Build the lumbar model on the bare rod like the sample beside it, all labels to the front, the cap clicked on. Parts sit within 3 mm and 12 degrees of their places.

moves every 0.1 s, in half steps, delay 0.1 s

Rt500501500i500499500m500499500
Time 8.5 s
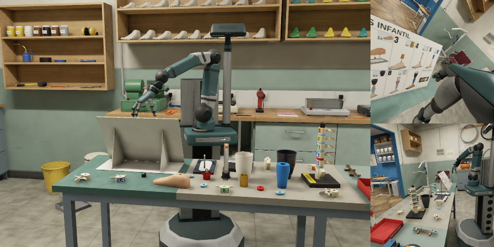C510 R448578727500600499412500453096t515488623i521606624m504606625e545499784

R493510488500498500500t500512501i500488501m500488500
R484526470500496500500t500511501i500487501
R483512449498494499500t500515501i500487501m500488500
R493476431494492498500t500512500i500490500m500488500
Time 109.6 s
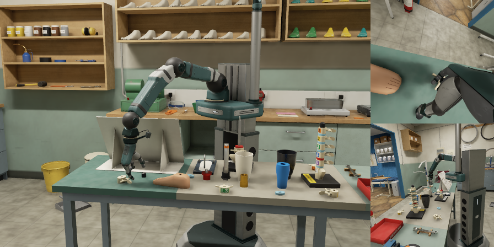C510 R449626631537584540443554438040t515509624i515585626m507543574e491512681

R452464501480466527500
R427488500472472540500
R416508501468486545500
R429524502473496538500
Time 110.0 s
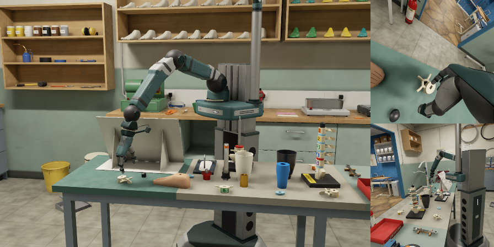C510 R434621631505596526446525420040t515509624i515585626m507543574e490502687

R449532504480500526500
R474524503490500514500
R491508502
hold
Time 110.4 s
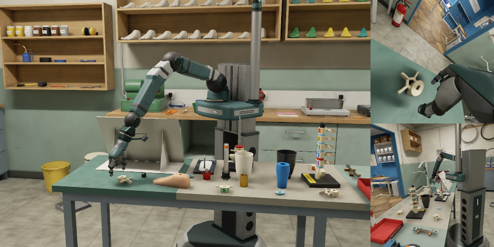C510 R426626631493598518444511418040t515509624i515585626m507543574e487505687

hold
hold
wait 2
R515504490504484507500t500502500
R528508481508470515500t500508500i500494500m500500499
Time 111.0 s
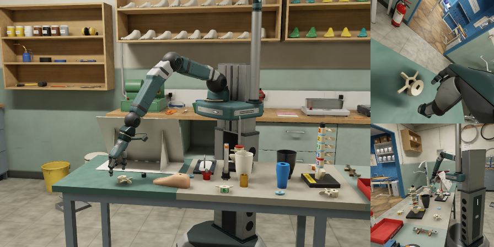C510 R426626631492598518445511417040t515509624i515585626m507543574e487505688

R528518481506470514500t500503500i500499500m500500501
R523530486505478512500t500509499i500492499m500500499
R512534493503488505500t500497500i500501500m500500501
R505530497501496502500
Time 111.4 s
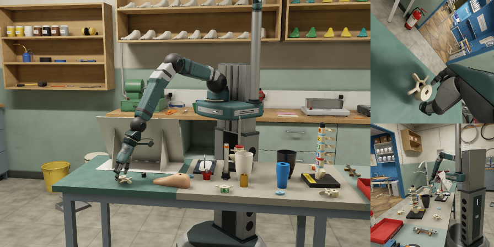C510 R431630627479596520462510408031t515515624i515580625m507543573e489507684

R502518499
R500506500
hold
hold
Rt500505500i500496500
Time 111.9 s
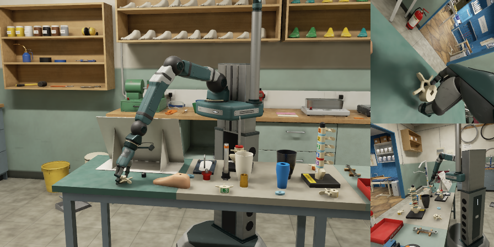C510 R432634627478596520462510408037t515511624i515582626m507543574e489510683

hold
hold
Rt500504500i500494500
Rt500504500i500494500
Ri500494500
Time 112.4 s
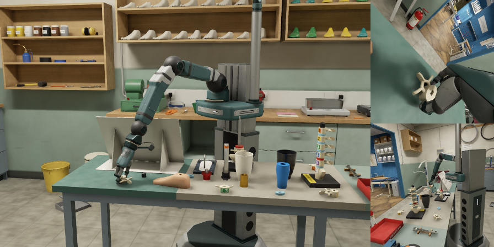C510 R432634627478596520462510408030t515515624i515578626m507543574e489510683

Rt499500500
Rt500503500i501494499m500500499
R500496500t500505499i501493498m500500497
R500478500t501507499i501493499
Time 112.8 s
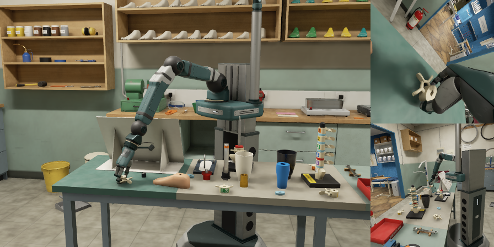C510 R432634627478596520462510408027t515516625i515573626m507543574e489510684

R504458499t501508499m500500497
R529442494500496500500t500507499m500500497
R555432489500492500500i500494499m500500497
R577432485500488500500m500500497
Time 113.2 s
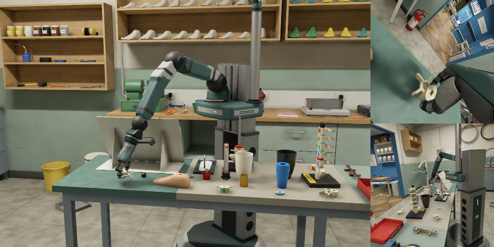C510 R434626627478596519463510407026t515517624i515573626m507543570e492503684

R591438480500484500500
R595440479502484499500m500501498
R598440478502484499500
R598440478500484500500
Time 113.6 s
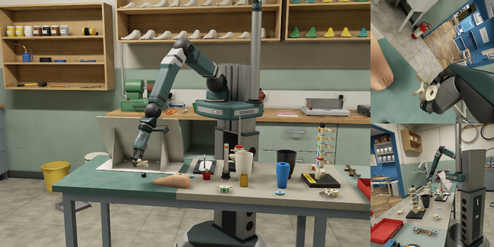C510 R452612623476596517474510404026t515517624i515573626m507544567e503488685

R598440478500482500500
R598440478501482498500
R598442478501482498500
R598442478501482498500
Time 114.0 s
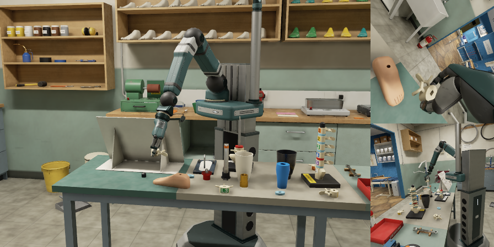C510 R473598618474596513487510401026t515517624i515573626m507544567e515475688

R600440479501480498500
R600440479501480498500
R598440478500480500500
R598440478500480500500
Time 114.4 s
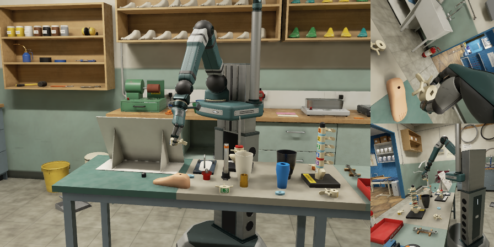C510 R494585614472596509501510401026t515517624i515573626m507544567e527466693

R600440479501480498500
R600440479501480498500
R600440479501480498500
R598442478500480500500
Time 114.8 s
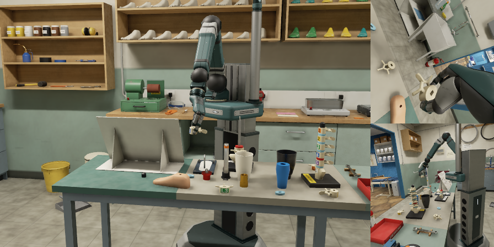C510 R515572610471596505516510402026t515517624i515573626m507544567e537460699

R593444479500480500500
R584450482500484500500
R570460487501486498500
R542476491
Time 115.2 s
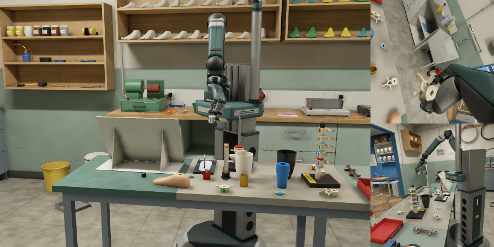C510 R534560605471596501530510405026t515517624i515573626m507544567e544457704

hold
hold
hold
B499500499
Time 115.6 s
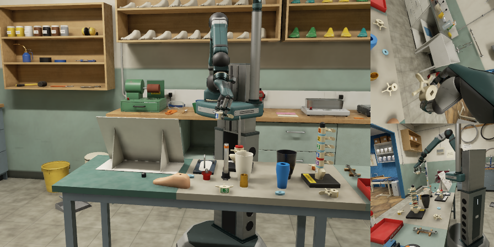C510 R539557604471596500534510406026t515517624i515573626m507544567e545457705

B495500497
B487500492
R501498502 B478500489
B469500488
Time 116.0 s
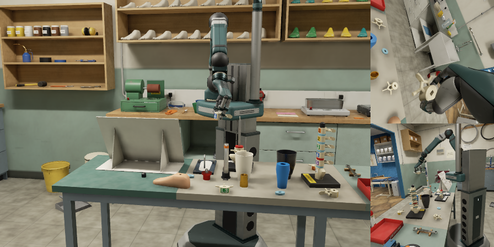C510 R537558606471596501531511405026t515517624i515573626m507544567e546457707

B460500485
Rt501506500 B453500479
B446500474
R499500502 B441500469
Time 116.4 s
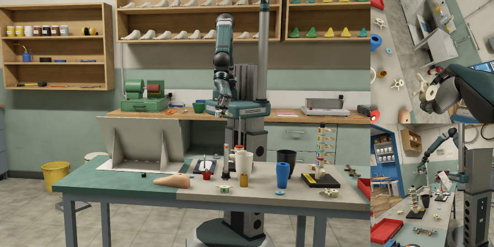C510 R540557617471596503523510403026t515517624i515573626m507544567e557457717

B437500464
B434500459
R498498499 B432501456
B432501454
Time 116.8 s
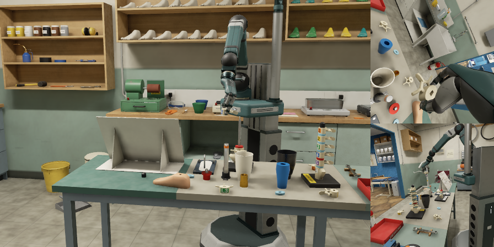C510 R548558635472596507512510401026t516517625i515573626m507544567e576457731

B433501454
B435501455
B438501456
B442501458
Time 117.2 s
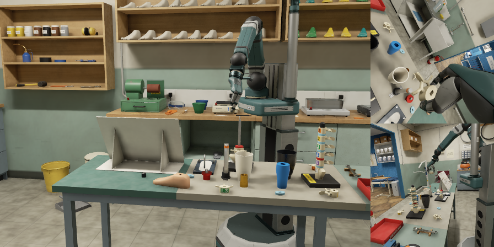C510 R558557653473596510498510401026t516517625i515573626m507544567e599457745

B448501462
B455501467
B462500473
B471500479
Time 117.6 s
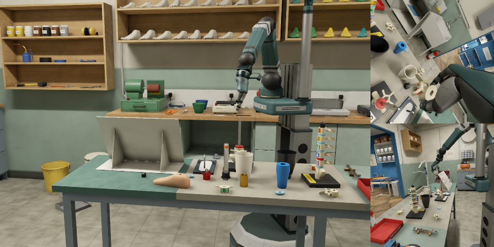C510 R568557667474596514486510401026t516517625i515573626m507544567e621457754

R500500500 B480500484
R498502499 B489500490
R498502499
hold
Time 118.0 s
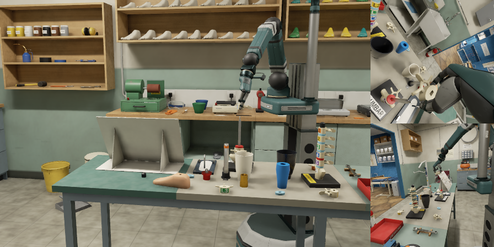C510 R571557672475596515483510402026t516517625i515573626m507544567e626457756

hold
hold
hold
R499520502
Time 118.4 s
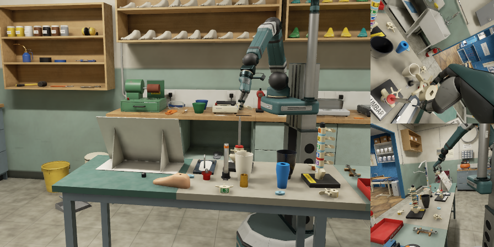C510 R571557672475596515483510402026t516517625i515573626m507544567e626457756

R499538502
R498528501
hold
R501500502
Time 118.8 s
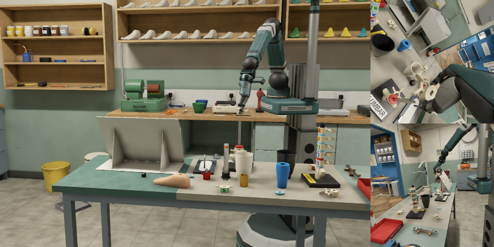C510 R570563672475596515483511402026t516517625i515573626m507544567e624458754

hold
hold
hold
hold
R501502519497510495500
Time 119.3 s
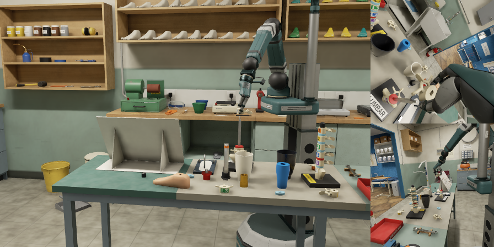C510 R571563672475596515483510402026t516517625i515573626m507544567e624458754

R500508535496520491500
R502514530496518491500
R502518515
R499524504
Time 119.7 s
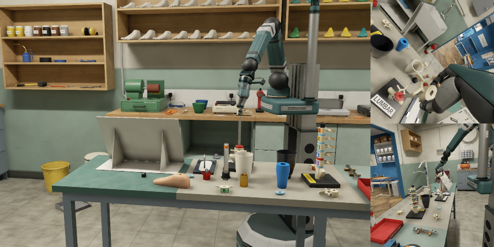C510 R571565677482597515472509404026t516517625i515573626m507544567e625457756

R498522501499504498500
R498514501496514493500
R496508501494526484500
R496504501491538479500
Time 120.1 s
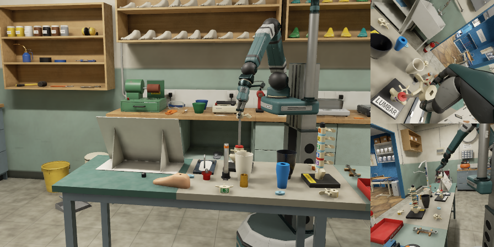C510 R571569678487598514466509406027t516517625i515573626m507544567e623458755

R493500502488546478500
R495498505486548477500
R496498505483548479500
R496500505481548480500
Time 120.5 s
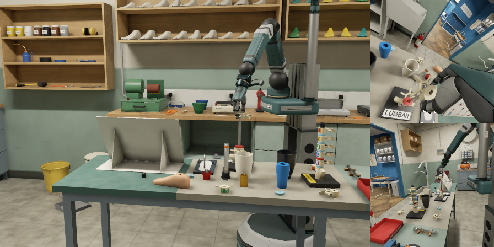C510 R571569678510599503434509425027t515517625i515573626m507544567e622458755

R496500505478548481500
R496500507476546483500
R498502508476546483500
R498502508471544484500
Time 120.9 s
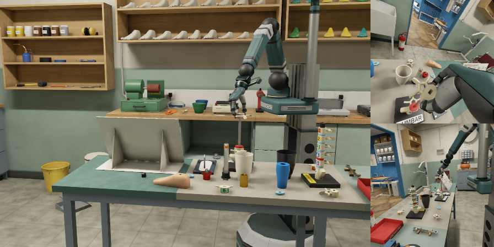C510 R570569678520596483415509447026t515517625i515573626m507544567e622458756

R498502508468542487500
R500502508466540488500
R502504509462538489500
R502506509459536490500
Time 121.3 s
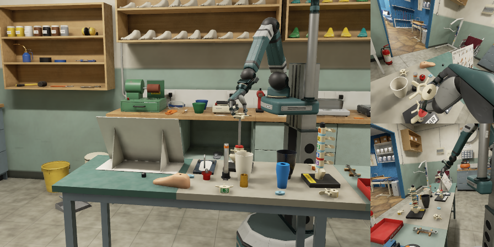C510 R570570679520586454404509474026t515517625i515573626m507544567e623457758

R502506509457532492500
R502506507452528494500
R502506507453524497500
R503506505468516497500t500506499
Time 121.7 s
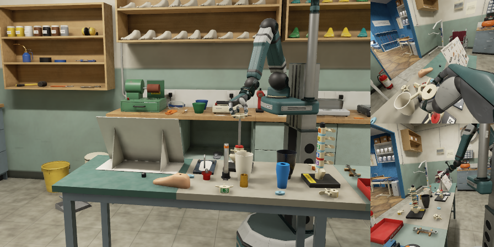C510 R570570679509561421400509496025t515518625i515572625m507544567e619459755

R501504502482508499500i501496500
Rt500505499
Rm500499501
Rt499504499i500495499
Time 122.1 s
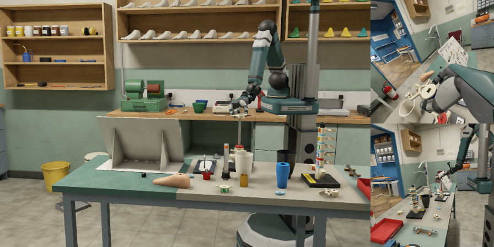C510 R571570679506554416400509498025t516518624i515573626m507544567e618461753

hold
R500500500
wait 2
R500502500502496509500
R501506498504492516500
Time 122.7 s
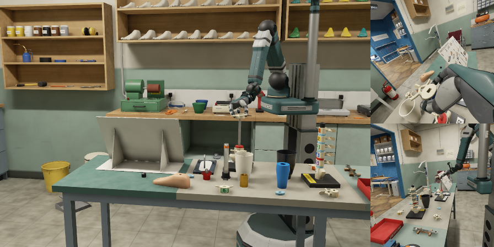C510 R571570679506555417400507497025t515518624i515572626m507543567e617461752

R502518499503494511500
R502534501503496505500
R500554500506498502500
R500570500508498500500
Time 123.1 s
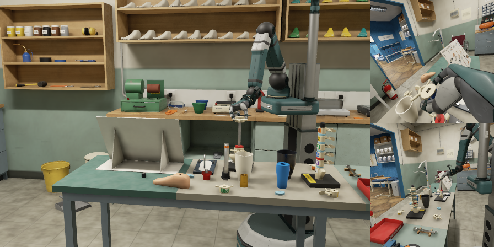C510 R571576679506557418400501494025t515518624i515572626m507543567e615464749

R500586500506498500500
R500594500
R499586502t501505499
R499570502
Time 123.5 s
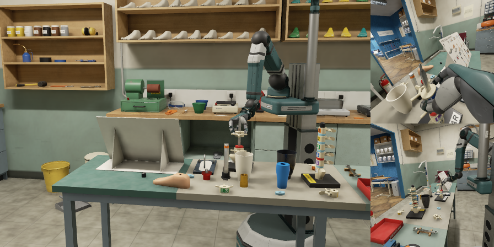C510 R571595679507560421400502493025t515518624i515572626m507543567e606476738

R499548502t501504500
R499530502
R499512502
hold
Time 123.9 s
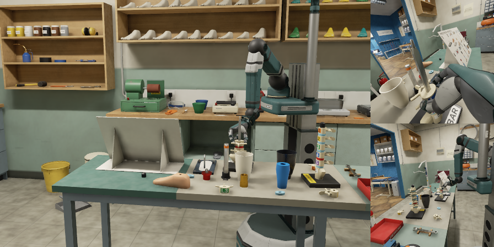C510 R571605679507560420400502493025t516517624i515572626m507543567e601487731

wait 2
Rt499502500i500498500
Rt500501500i500501500
Rt500498500i500502500
Rt500496500i500504500
R500500500t500490500i500512500m500500502
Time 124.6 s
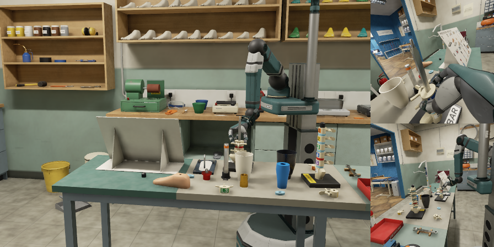C510 R571605679507560421400502493027t516516625i515574626m507543567e601487731

Rt500492500i500510500m500500504
Rt500496500m500500505
Ri500501500m500500504
Rm500500503
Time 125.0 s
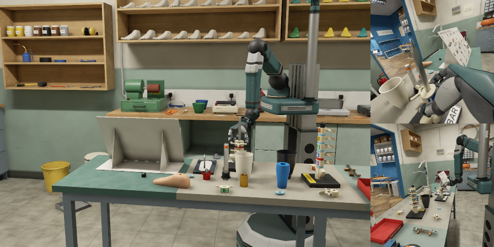C510 R571605679507560421400502493040t516509625i515584626m507543572e601487731

hold
R500494500
R500484500
R501470511
R501458527500504500500
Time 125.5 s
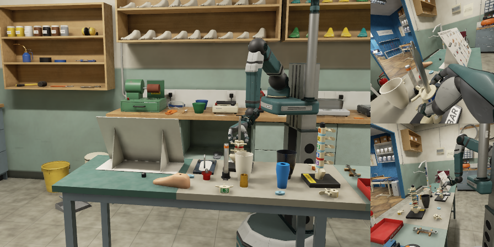C510 R571603679507560420400502493039t516509625i515584626m507543574e601486732

R483450539500508500500
R456450544502512501500
R428456533504516501500
R402462509506514500500
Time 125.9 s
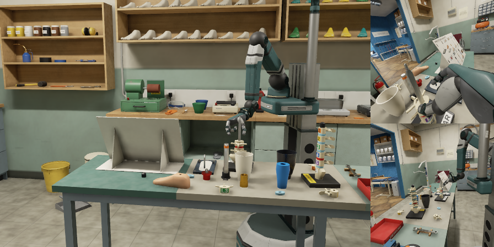C510 R564592687501561421400501500039t516509625i515583626m507543574e603474743

R390478483506510500500
R393506461506506502500
R405538446506502502500
R423562436506498500500
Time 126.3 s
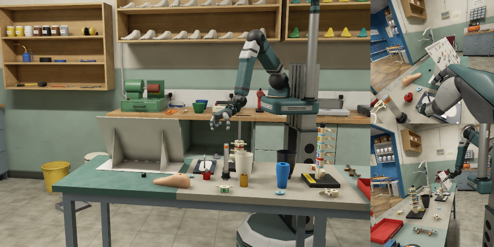C510 R544589683496564423400501507039t516509625i515583626m507543574e599476745

R434576431506496500500
R441580429506494502500
R441582429506494502500
R443584430506494502500
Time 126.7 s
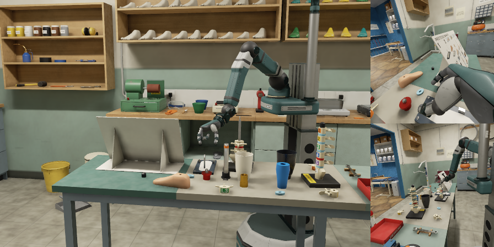C510 R529604668498568426400501504039t516509625i515583626m507543574e590493736

R443582430506494502500
R445582430504494501500
R452574436504496501500
R460560449504496501500
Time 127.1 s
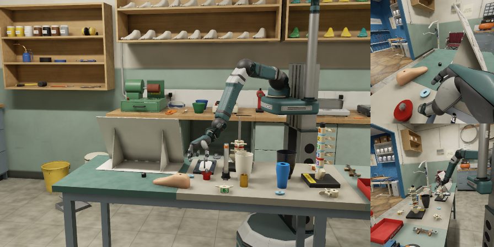C510 R517622652501571429400500500039t516509625i515583626m507543574e585517729

R474538468
R489518488
R498506499
hold
